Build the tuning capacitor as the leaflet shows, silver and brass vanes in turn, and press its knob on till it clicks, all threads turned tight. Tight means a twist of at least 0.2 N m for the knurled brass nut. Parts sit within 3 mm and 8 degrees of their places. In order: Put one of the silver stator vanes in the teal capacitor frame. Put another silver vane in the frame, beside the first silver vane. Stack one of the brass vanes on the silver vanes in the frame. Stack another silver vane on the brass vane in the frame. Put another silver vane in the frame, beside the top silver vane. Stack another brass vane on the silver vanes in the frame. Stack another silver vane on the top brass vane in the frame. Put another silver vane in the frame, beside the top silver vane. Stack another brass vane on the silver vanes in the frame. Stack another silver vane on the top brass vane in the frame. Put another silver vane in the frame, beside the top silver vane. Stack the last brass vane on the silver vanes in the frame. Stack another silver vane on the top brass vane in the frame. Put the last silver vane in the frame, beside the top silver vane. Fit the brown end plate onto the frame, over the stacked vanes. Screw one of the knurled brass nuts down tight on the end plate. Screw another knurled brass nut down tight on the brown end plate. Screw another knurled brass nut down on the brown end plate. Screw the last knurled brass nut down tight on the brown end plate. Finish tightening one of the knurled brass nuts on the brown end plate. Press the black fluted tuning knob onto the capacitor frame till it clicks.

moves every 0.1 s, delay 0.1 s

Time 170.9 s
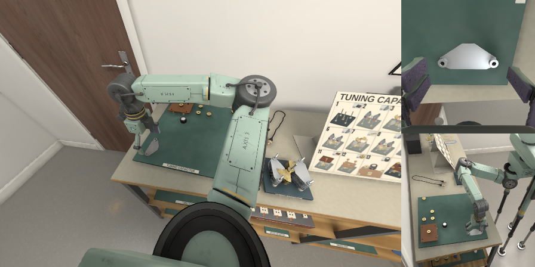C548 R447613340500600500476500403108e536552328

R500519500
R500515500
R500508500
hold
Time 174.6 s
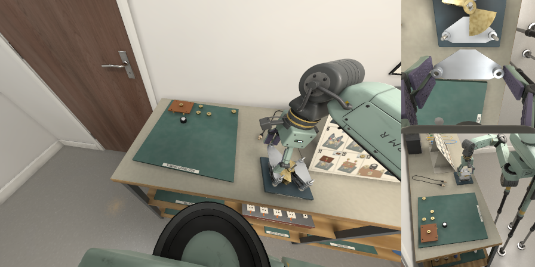C548 R564591307499600500481500402096e586551222

R519512495e494495486
R509512498e496496492
R504511499e499501496
R501506500e500502498
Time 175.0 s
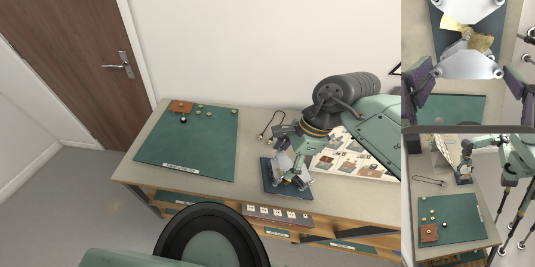C548 R569596306500600500481500402096e584550218

hold
hold
hold
R500503500500499500500
R500505500
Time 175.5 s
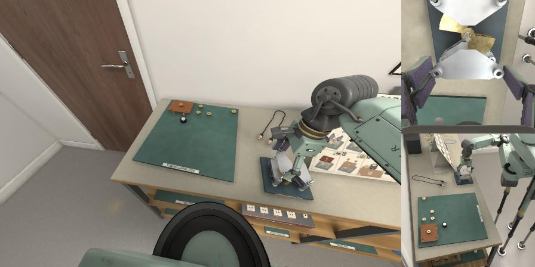C548 R569596306500600500481500402096e584550218

R500506500
R500506500
hold
hold
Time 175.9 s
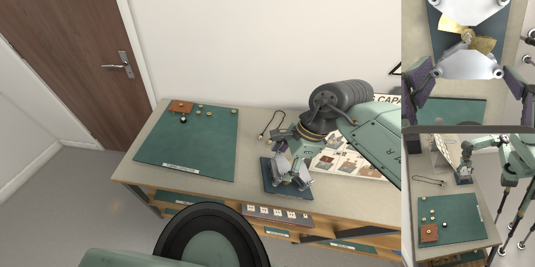C548 R569599306500600500482500402096e585551218

hold
R500508500
R500515500
R500516500
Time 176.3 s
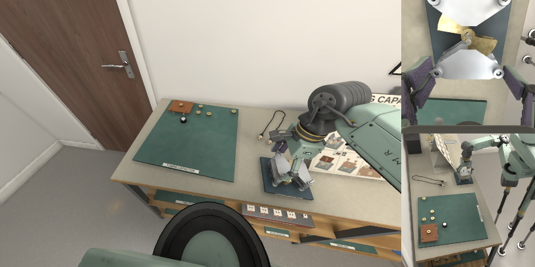C548 R569601306500600500482500402096e585553218

R500512500
hold
R500501500
hold
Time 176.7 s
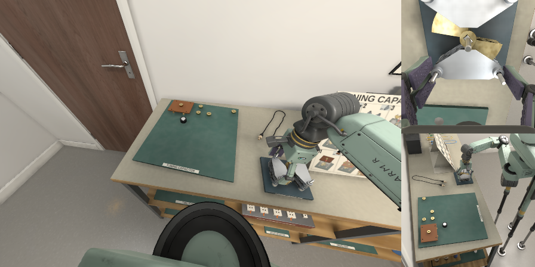C548 R569605306500600500482500402096e586554218

hold
R500501500500500500511
hold
hold
hold
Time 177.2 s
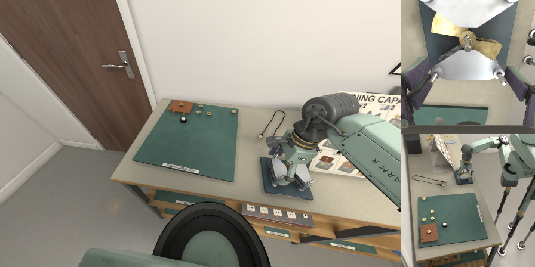C548 R569606306500600500482500402107e586554218

hold
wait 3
R500488500500500500509
R499476501
R495467505
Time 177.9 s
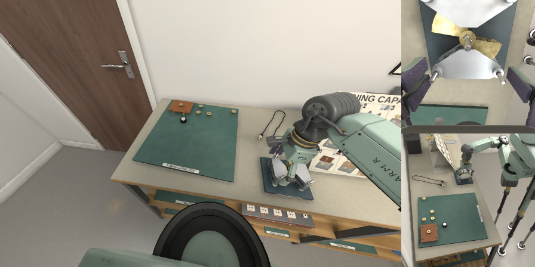C548 R569602306500600500482500402110e585552218

R490465512
R477476525
R465491538500501500500
R459499545
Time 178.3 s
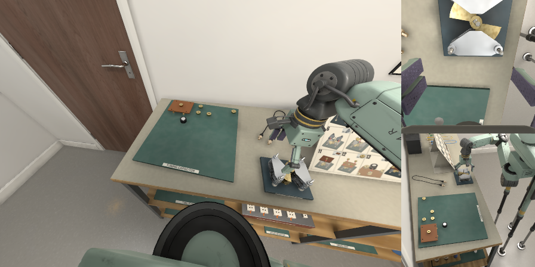C548 R562590314500600500482500402117e586543232

R457501546e504496563
R457503546500501501500e501501565
R457506547e495500563
R456507547501501500500e492508566
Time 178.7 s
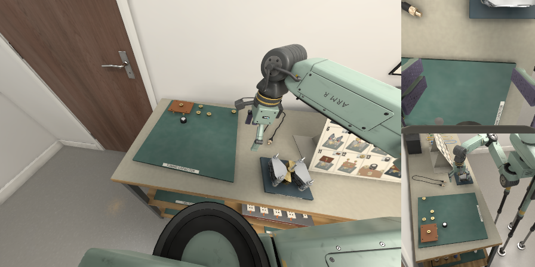C548 R544591335500600499480499402117e585541260

R458508546e487509563
R457508547
R457508546501501500500
R457508546
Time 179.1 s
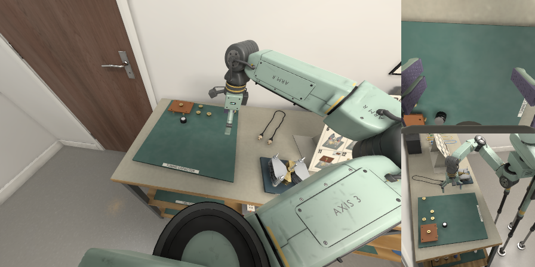C548 R525594355500600499479499402117e577543287

R458508546
R457508547501501501500
R458509546
R458509547502501500500
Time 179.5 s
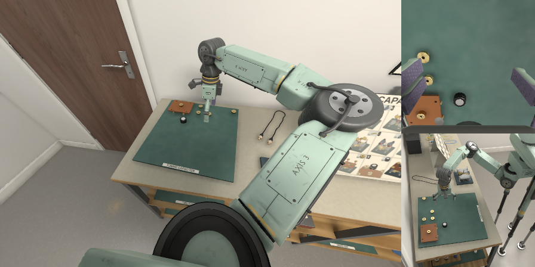C548 R507597375499600498478498402117e562545308

R458508547
R460508544
R462508542501501500500
R467508536
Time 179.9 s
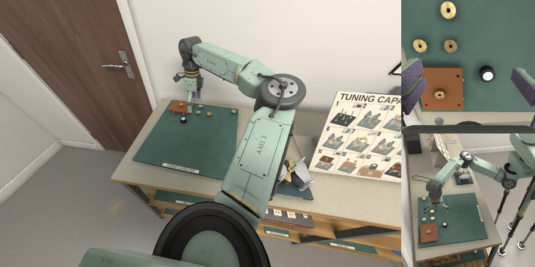C548 R489600395500600499477499403117e540549325

R471508533
R477510528
R481512522
R488515514
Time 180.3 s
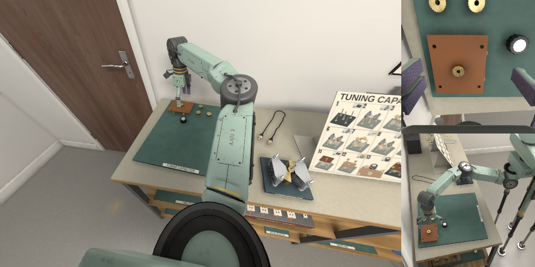C548 R477603408499600499476499403117e522554333

R494515508
R499509504
R500504501
hold
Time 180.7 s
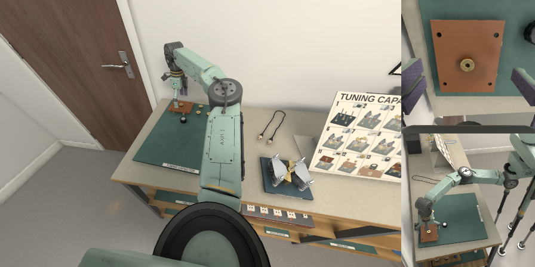C548 R475608411500600499476499403117e520556334

hold
R501508500500501500500
R501515500
R500518500
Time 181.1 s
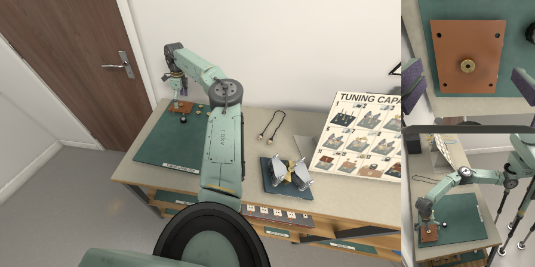C548 R475611411500600500476500403117e521557334

R500517500
R500514500
R500511500
R500506500
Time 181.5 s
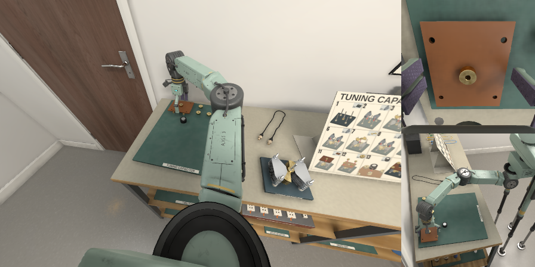C548 R475617411500600500475499403117e522560334

hold
hold
R501500500500500500476
hold
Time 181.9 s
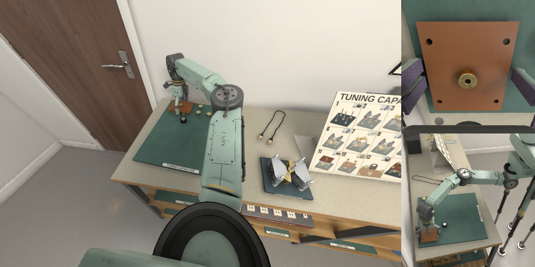C548 R475619411500600500475500403116e522561334

hold
hold
hold
hold
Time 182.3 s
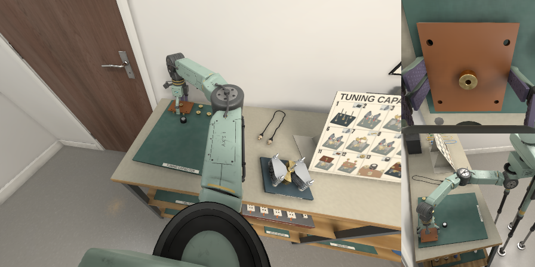C548 R475619411500600499475499403103e522561334

hold
hold
R500488500
R501475499
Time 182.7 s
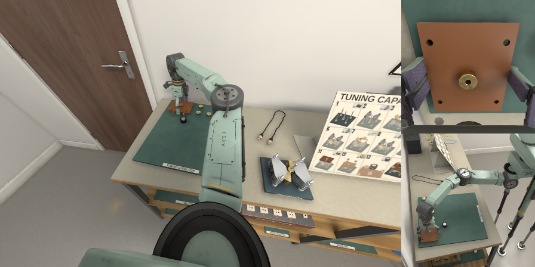C548 R475617411500600499475499403103e522560334

R506465493
R514464485
R528472474500499500500
R539483463
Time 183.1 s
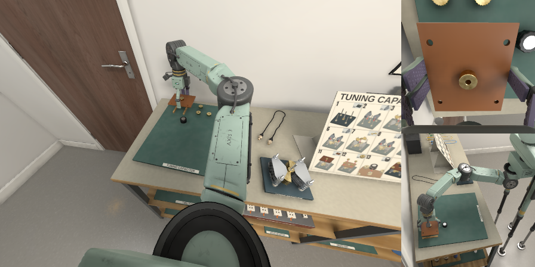C548 R482603405500600501476501403103e531551329

R544490456
R545492455
R547492454
R545492455498499500500
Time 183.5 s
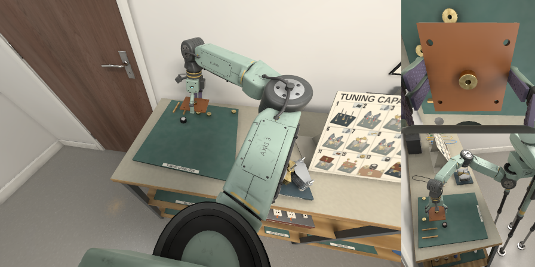C548 R501599385500600501476501403103e556546314

R546492454
R546492454499499500500
R546492455
R546493455
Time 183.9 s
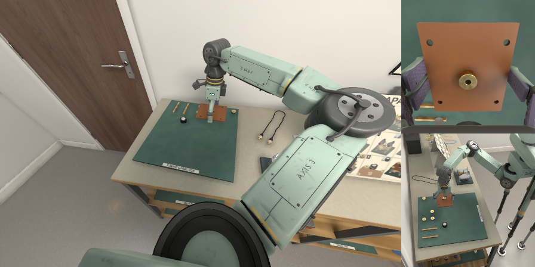C548 R520595365500600502478502402103e574543292

R545493456498499500500
R546493455
R545492455
R546493455
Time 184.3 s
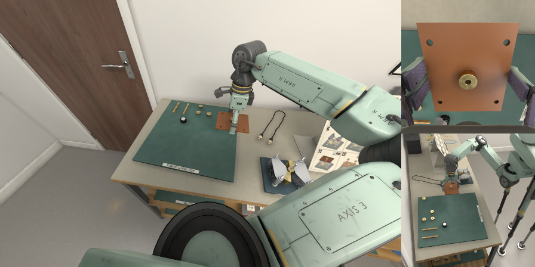C548 R540592345500600501479501402103e585544268

R547494455499499500500
R546495455
R545496456
R543497457e500508446
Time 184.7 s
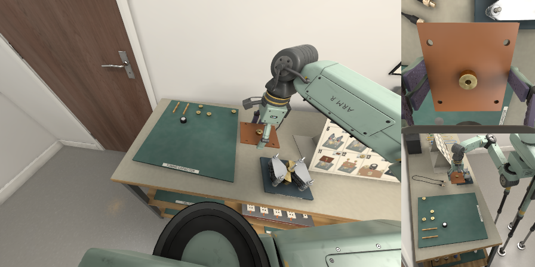C548 R559590326500600501480501402103e589549243

R541499460499499500500e492495447
R535500466e490494455
R531501470
R526503475
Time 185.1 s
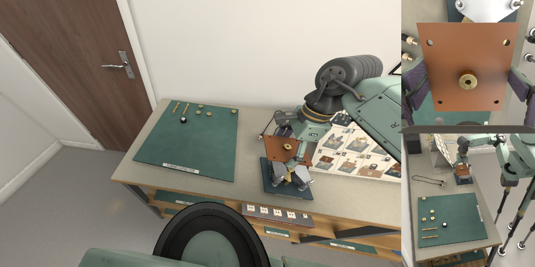C548 R575590310500600500481500402103e586550223

R519508482e493500477
R512512488e491491483
R506511494e495495490
R502509498e499502496
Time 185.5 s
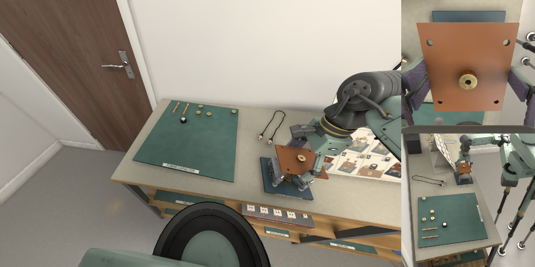C548 R581594304500600500481500402103e583549215

R500506500e501503499
Re500500500
hold
hold
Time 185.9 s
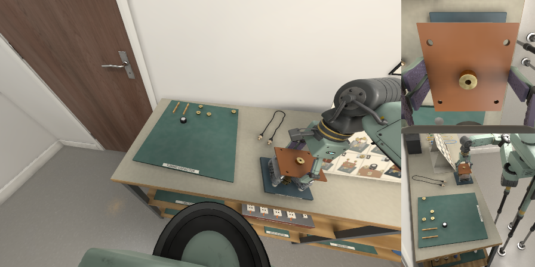C548 R581596304500600500481500402103e583550215

R501502500
R501504500
R500506500
R500505500
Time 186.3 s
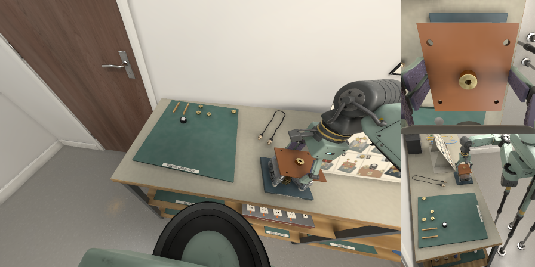C548 R581598304500600500481500402103e583551215

R500503500
R500501500
hold
hold
R500503500
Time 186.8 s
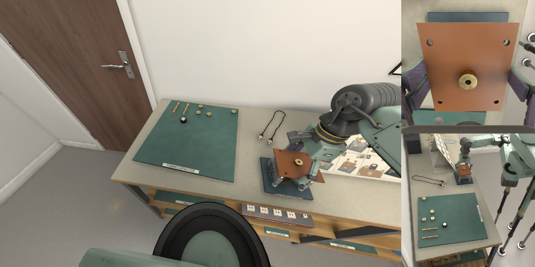C548 R581599304500600500481500402103e583551215

R500506499
R500507500
R500505500
R500503500
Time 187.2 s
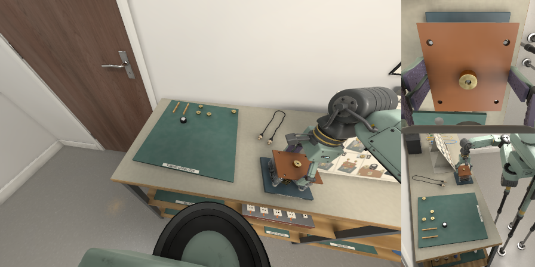C548 R581601304500600500481500402103e584552215

hold
hold
hold
R500504500
R500509500
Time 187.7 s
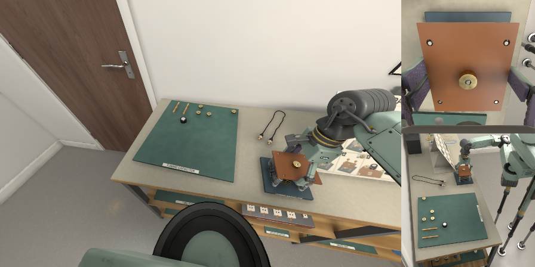C548 R581602304500600500481500402103e584553214

R500510500
R500507500
hold
hold
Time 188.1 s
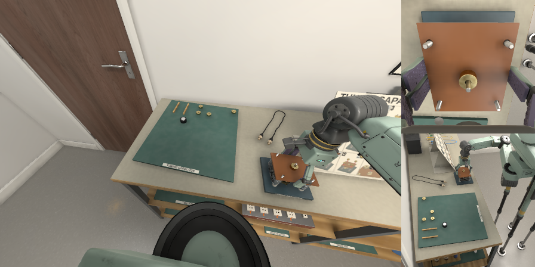C548 R581606304500600500481500402103e584554214

R500501500500500500513
hold
hold
hold
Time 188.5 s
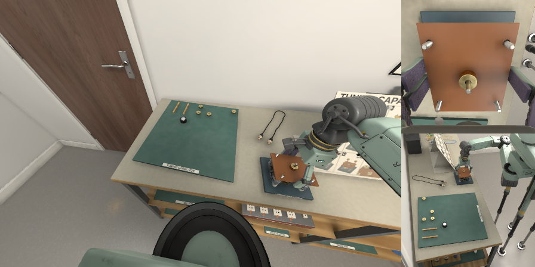C548 R581606304500600500481500402113e584554214

hold
hold
R500488500
R500476501
